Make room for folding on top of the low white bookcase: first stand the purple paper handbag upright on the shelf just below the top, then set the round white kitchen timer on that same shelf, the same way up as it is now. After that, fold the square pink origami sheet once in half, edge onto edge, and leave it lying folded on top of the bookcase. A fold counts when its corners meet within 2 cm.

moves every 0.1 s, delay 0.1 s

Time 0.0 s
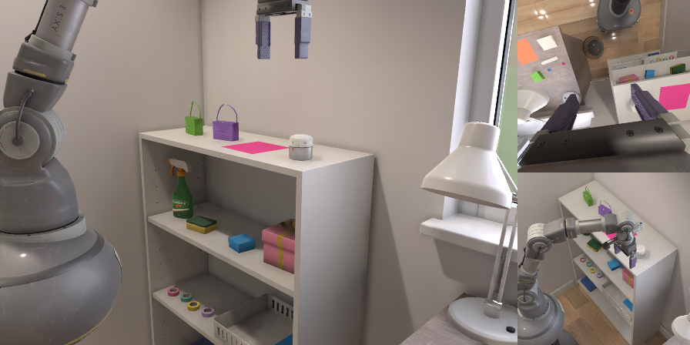C514 R512496473500600500433500574094e429447456

hold
R498503508502497500500
R496507521504493500496
R493513538507487500500
R490518552510483499500
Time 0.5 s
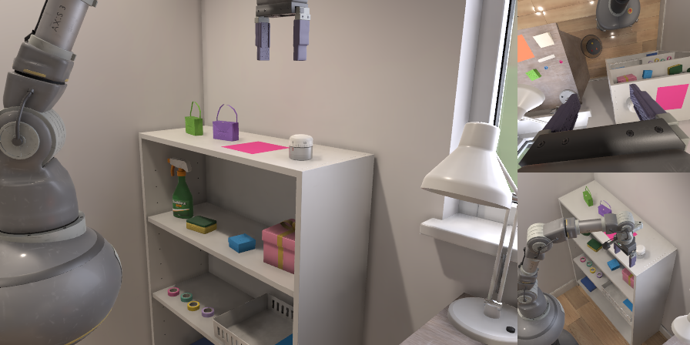C514 R511498477500600503429498570090e429447456

R488521561512480499500
R487522565513478499496
R487522566514477499500
R487523567514477500497
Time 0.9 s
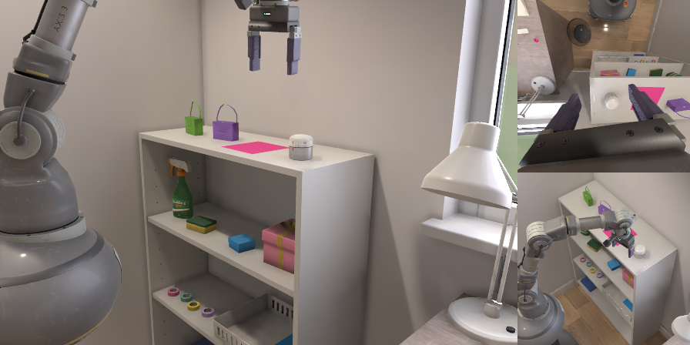C514 R507505497499599516415491551086e428447458

R487523567514477500500
R486522567514478500500
R486522567514478499500
R486522566514478499495
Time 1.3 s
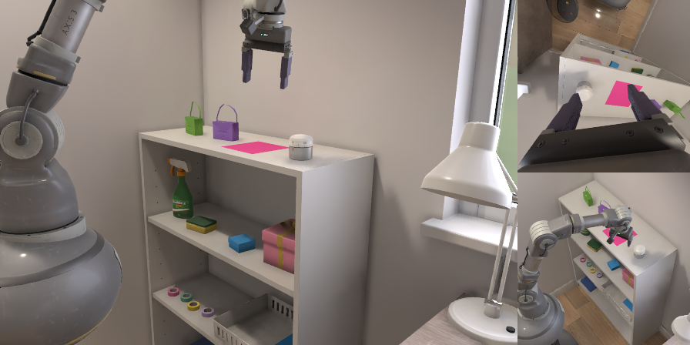C514 R503512518493595529405485527083e432449462

R486522566514477499500
R486522566514477499500
R485522566514477500500
R485522566514478499496
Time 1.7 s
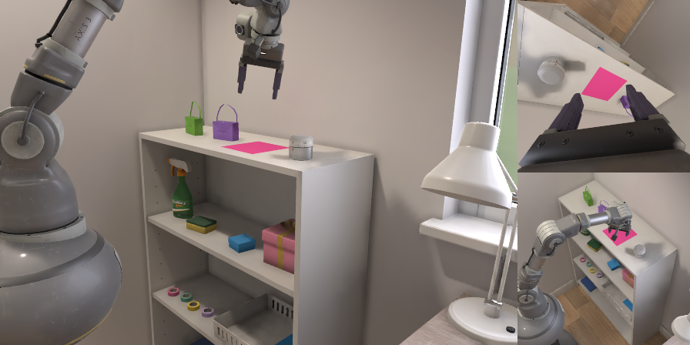C514 R498519539485591540401484500078e439453467

R485522565514478500500
R486522566514478499500
R485522565514477500500
R485522565514477499495
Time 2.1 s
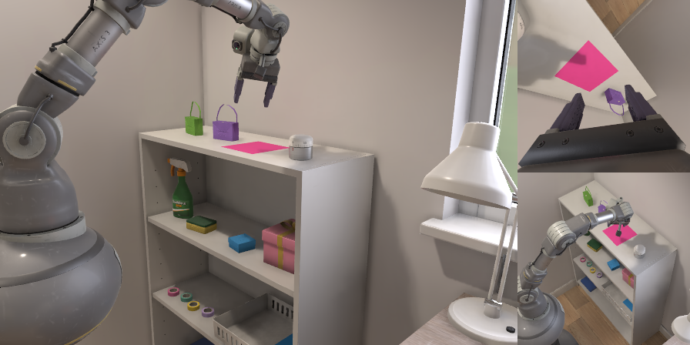C514 R494526559475584547404486474074e448462474

R485522565514477499500
R485522564514478499500
R485522563514478500500
R486522562514479500497
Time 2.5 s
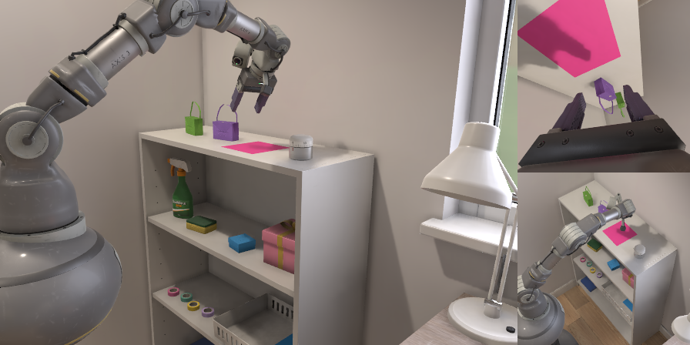C514 R489533579463577551414492450069e456475485

R488519554512481500500
R490516543510485499500
R493510528507490499500
R496505516
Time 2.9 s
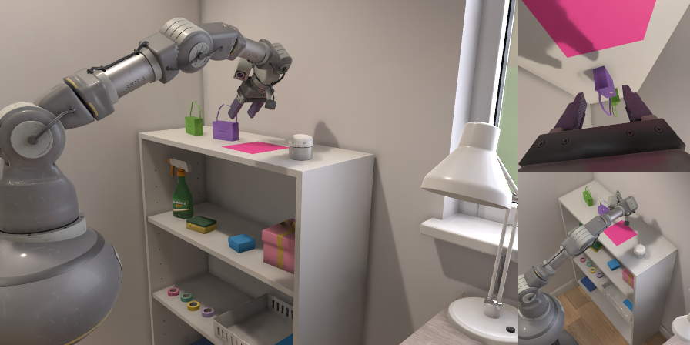C514 R485539594453572552425499434066e460492498

R498502507502498500500
hold
hold
hold
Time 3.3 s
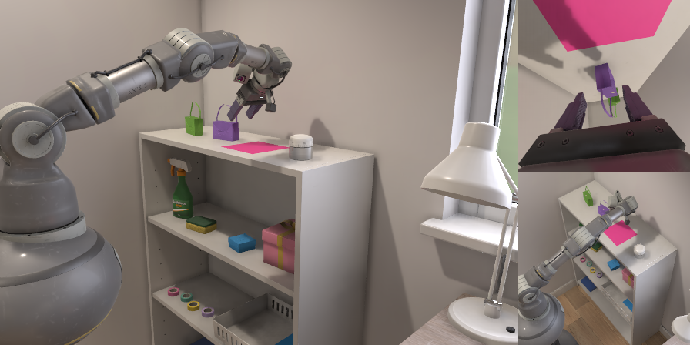C514 R485539596452571552426500433066e460494500

R494510506500500500495
R487520512500499500491
R481530518
R479532520500499500488
R481528518
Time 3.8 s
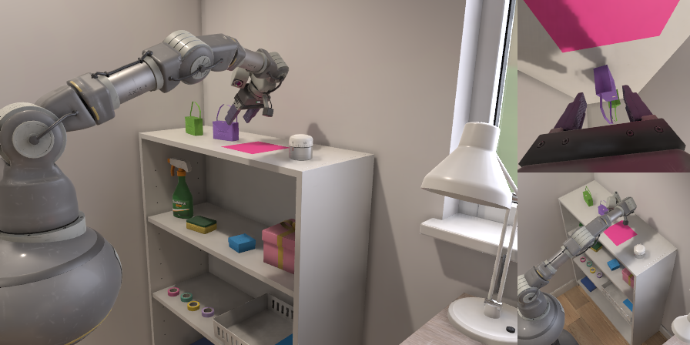C514 R481546600452571552427500432065e459497502

R484523516
R489515511
hold
hold
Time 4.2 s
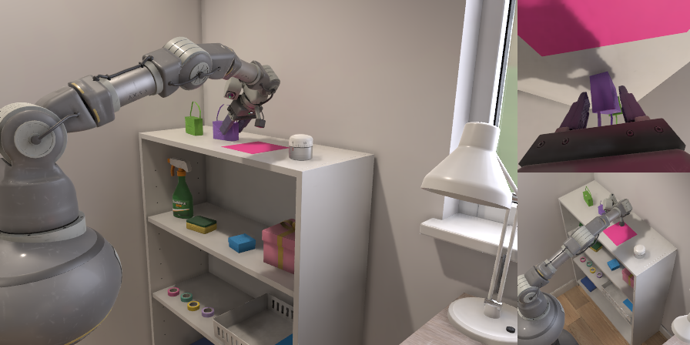C514 R476553605452571551427499432054e458499505

hold
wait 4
R499499499
hold
hold
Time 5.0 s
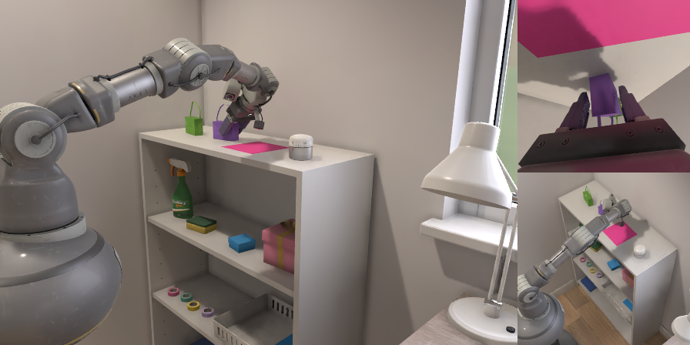C514 R476553605452571552427500432054e458499505

R500499500
hold
hold
R500500500500500500497
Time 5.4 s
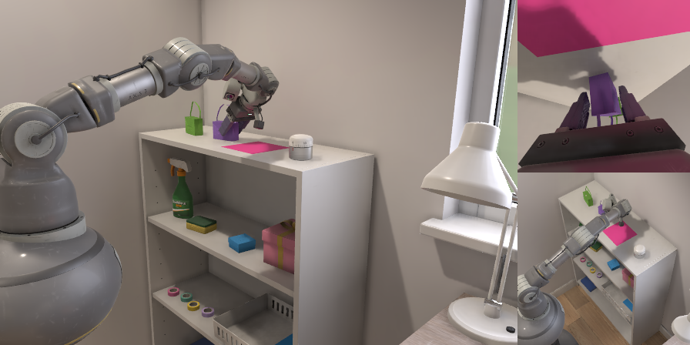C514 R476553605452571552427500432054e458499505

hold
hold
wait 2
R500499499500500500497
hold
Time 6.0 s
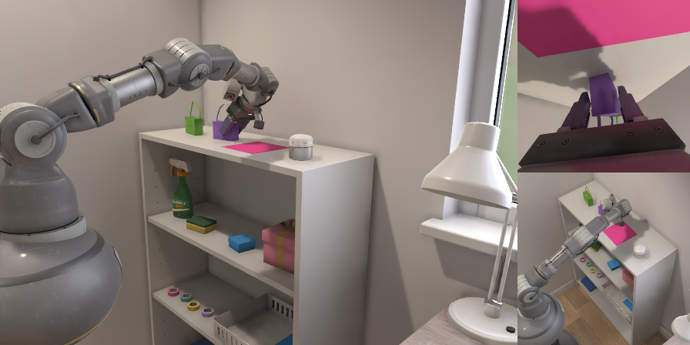C514 R476553605452571552427500432048e458499505

R500499499500500500497
hold
R499500500500500500497
hold
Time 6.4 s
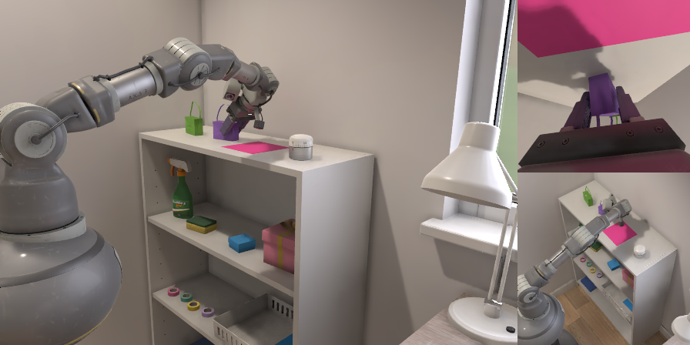C514 R476553605452571552427500432042e458499505

R499500500500500500497
hold
R500499500500500500497
hold
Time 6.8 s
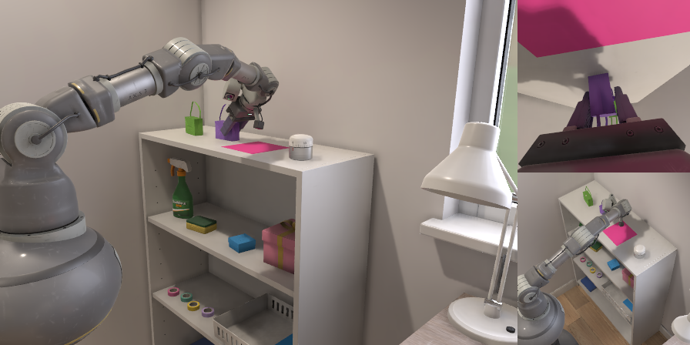C514 R476553605452571552427500432038e458499505

R500499500500500500497
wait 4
R495487496500502500500
R489476491500504500500
R479472483500510500500
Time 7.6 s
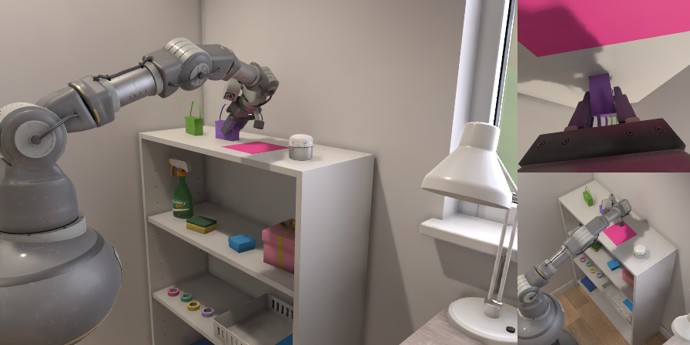C514 R476552605452571552426499433037e458495503

R470478476499517499500
R464487472498522499500
R461492469497525499500
R461496468497525500500
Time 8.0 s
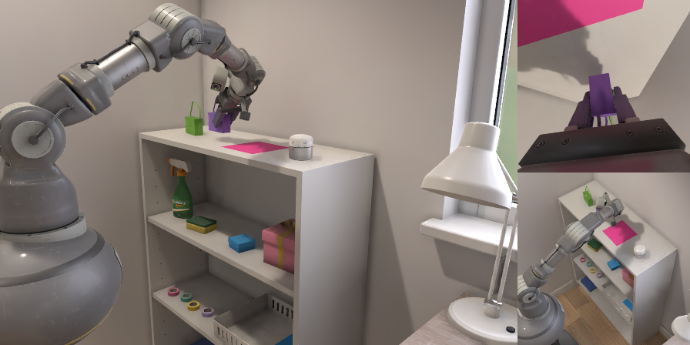C514 R467545598463571559415500447037e452473490

R462497467497525500500
R462497467497525500500
R461496467496525500500
R461497467496525500500
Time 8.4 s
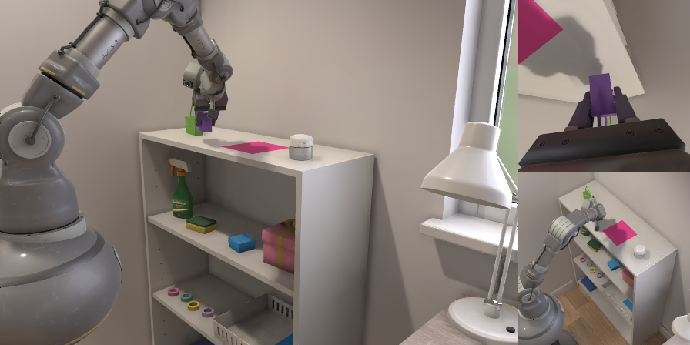C514 R455543588480573565404499472037e439458480

R462497468496525500500
R463498467497525499500
R465500467497525499500
R469507466498525499500
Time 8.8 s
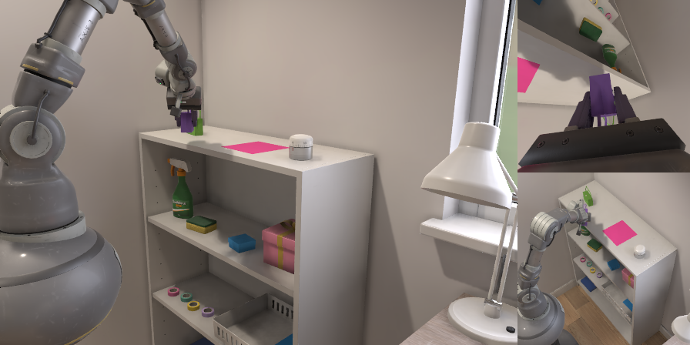C514 R443543578499576565400499500037e421447474

R475515465498525499500
R484528464499525499500
R493540464500524499500
R505553465500522499500
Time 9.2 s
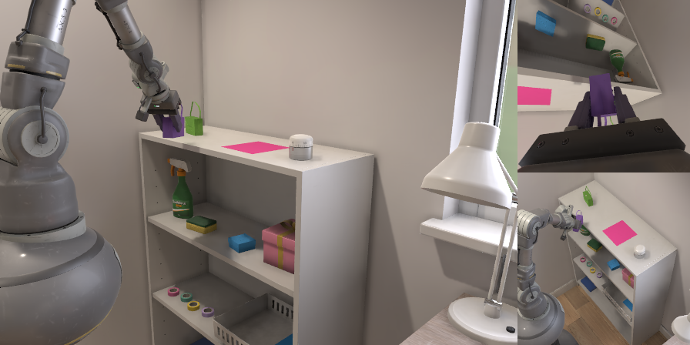C514 R435548567517576562404500527037e409444473

R514561469501519499500
R520565473501516499500
R523566477502513499500
R525566478502512499500e559541541
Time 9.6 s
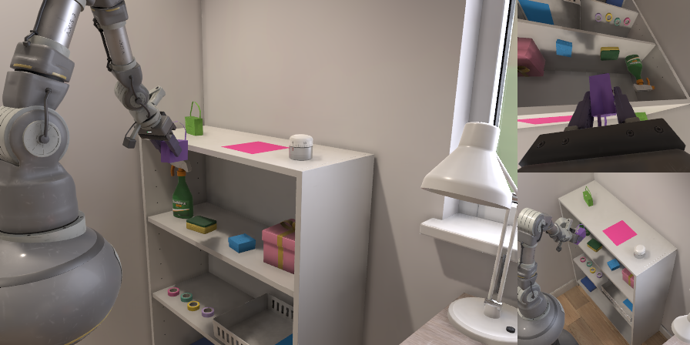C514 R439566558531575558411500546037e420450483

R527566479502511499500e560548540
R528565479502512499500e558554537
R530564480502511498500
R534562481502511498500
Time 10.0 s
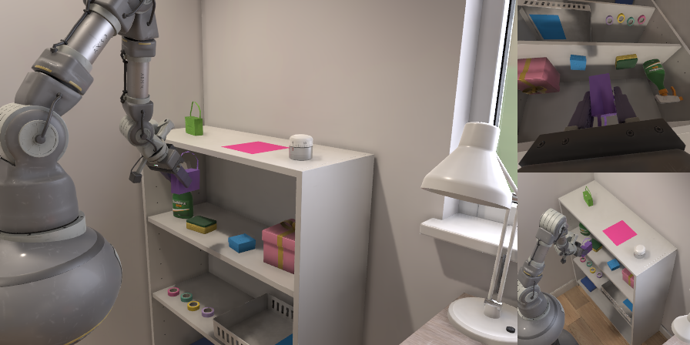C514 R448587551539574555418500557037e439466495

R539561483502510498500
R544558485502510499500
R549554488501509499500
R554549491501508499500
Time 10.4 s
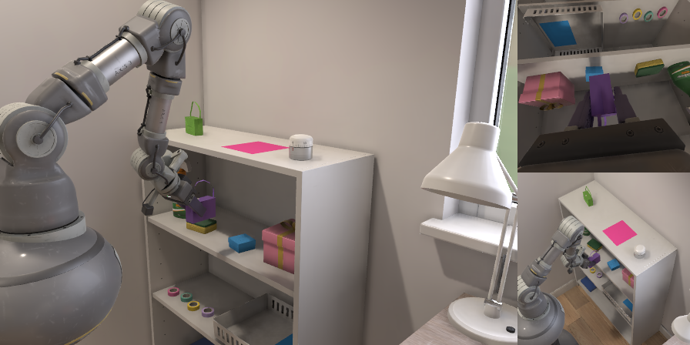C514 R460606546546572552425500566037e453485501

R558544494501507499500
R560539497501506499500e531539489
R560533499501506499500
R551526500
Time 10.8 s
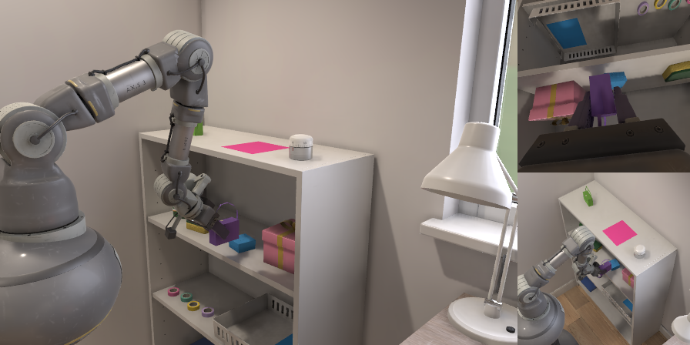C514 R478621544550571549430500572037e463499498

R539518500500503500500
R525510500
hold
R505501501
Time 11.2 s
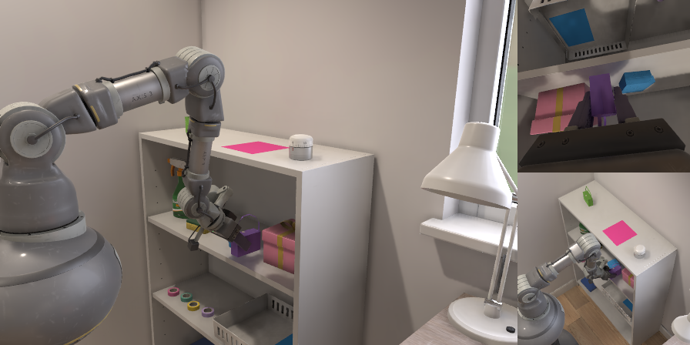C514 R490627544552571547433500574037e467504496

hold
hold
hold
R507505506
R513510511
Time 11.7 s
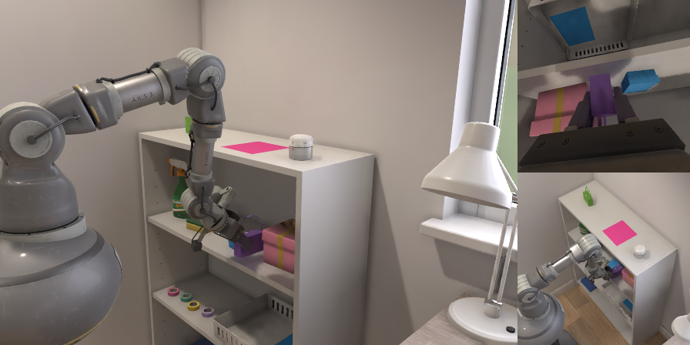C514 R491627545552571547433500574037e467504497

R514516512
R510516509500500500517
R504512504
hold
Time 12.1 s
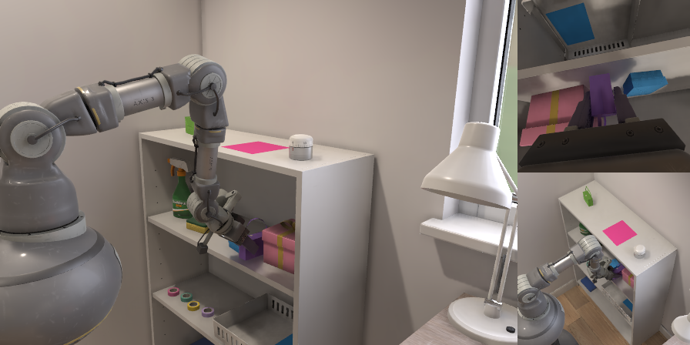C514 R495632548552571547433500574037e468509498

hold
R500500500
hold
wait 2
R491492492
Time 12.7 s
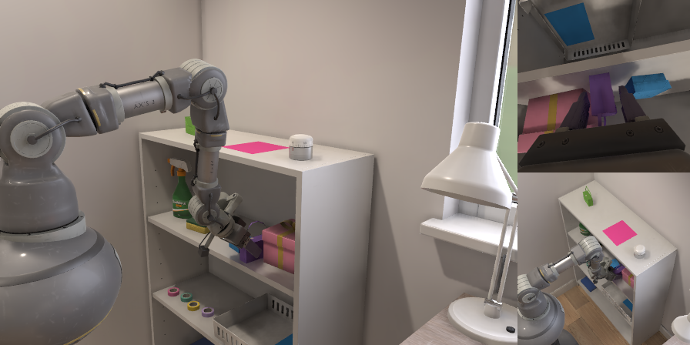C514 R495633548552571547433500574054e468510498

R482483482
R475469471
R475458463
R481449459501501500500e495450472
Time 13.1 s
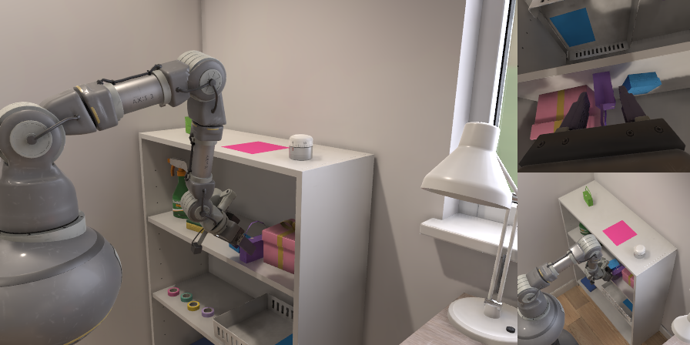C514 R489626541552571547433500574054e467502495

R487443457501501499504e492444466
R492439459500502499500e486440463
R495436463500502500511
R499433469499502500500
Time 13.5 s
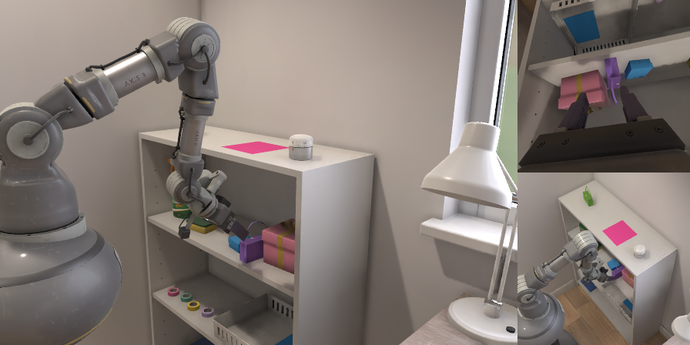C514 R485607528553570547434500575065e463483484

R502431473499503501508
R504429477
R505428480499503501508
R506427482499503501500
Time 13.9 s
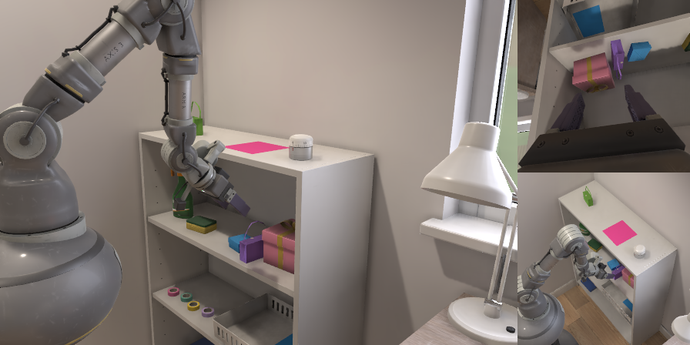C514 R486585520554571545436500577081e449462472

R509428484499504501507
R515429488499504501500
R524431492500504500505
R535437499500505500500
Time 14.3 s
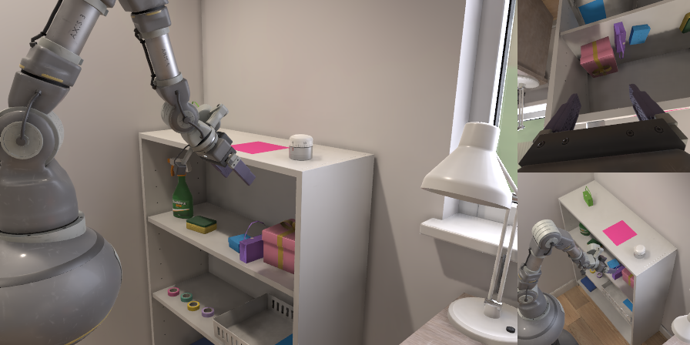C514 R489566516555572543439500579093e433450464

R544444505500506499500
R552454512500507499500
R555464517501506499500
R549475517501505499500
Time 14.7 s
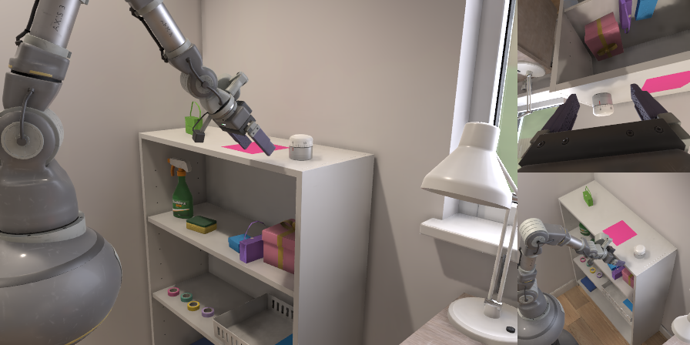C514 R505547519558572539445500583093e423445462

R539485514501504498500
R524492510
R513496506
hold
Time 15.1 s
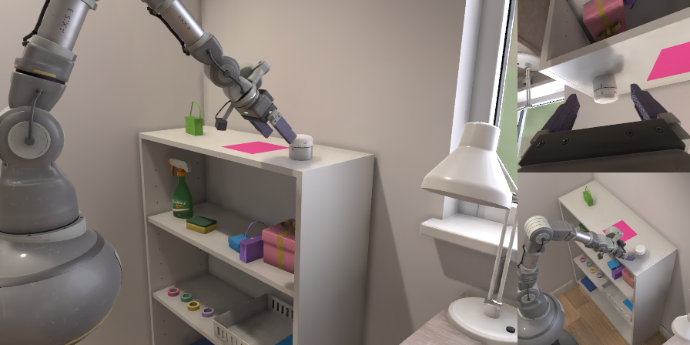C514 R515543523560571537447500585093e425447466

hold
hold
hold
R509508506500500500497
R520517512500500500492
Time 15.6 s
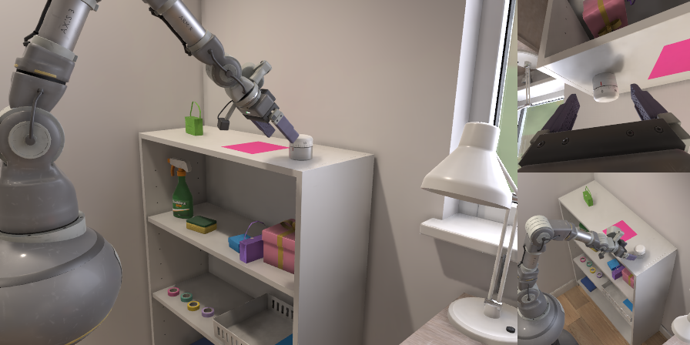C514 R516544523560571537447500585093e426447467

R530525519
R534528522500500500489
R531525520
R526520516
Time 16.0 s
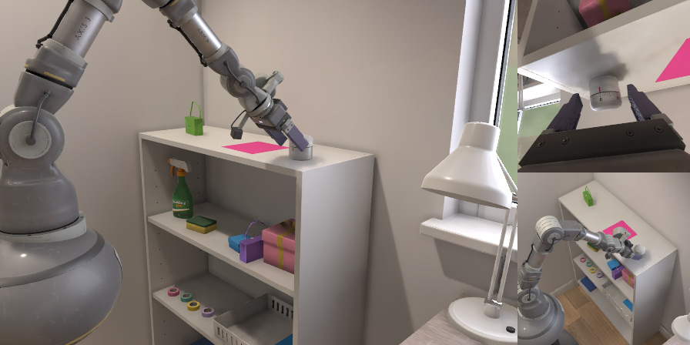C514 R524551528560571537448500585082e434452472

R517513510
hold
hold
R500500500500500500460
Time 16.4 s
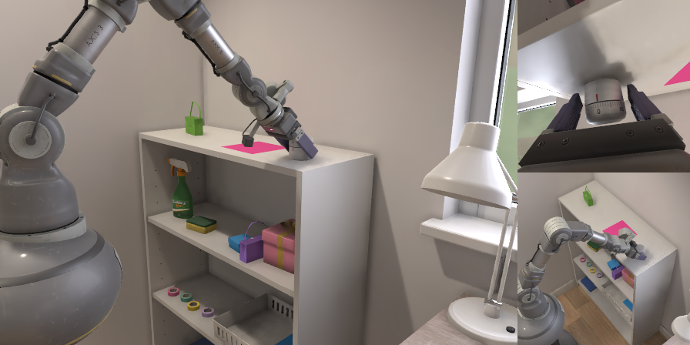C514 R530555532560571537447500585082e441458476

R500500500500500500460
R500500500500500500460
hold
R500499500500500500460
R500499500500500500490
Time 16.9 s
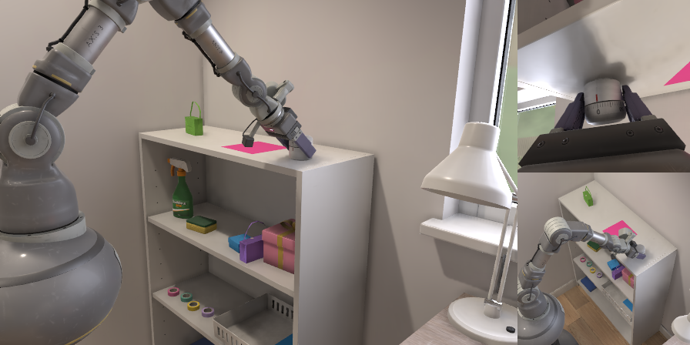C514 R530555532560571537447500585065e441458476

R500499500500500500490
R500499500500500500490
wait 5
R494487497
R485476495
R467472493
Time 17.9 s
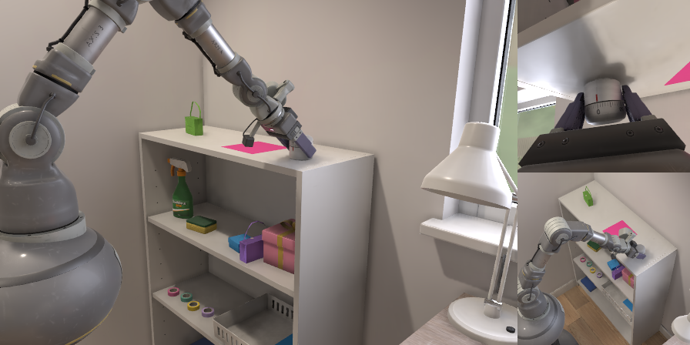C514 R530554532560571537447500585065e439456475

R448476494500499500500
R435485495
R429490496500499501500
R427493496
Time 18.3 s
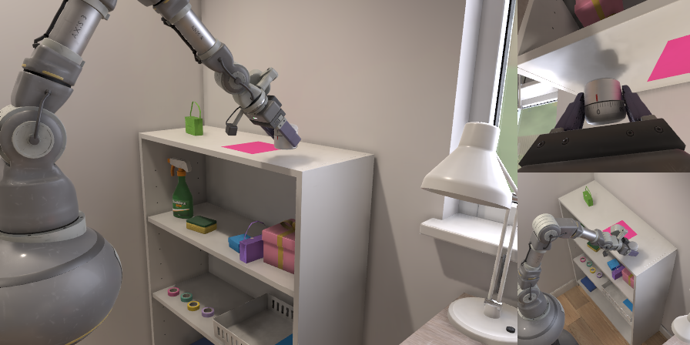C514 R514547530560570538447500585065e424448472

R427496497499499502500
R427502500
R428510503499498501500
R432522508499498501500
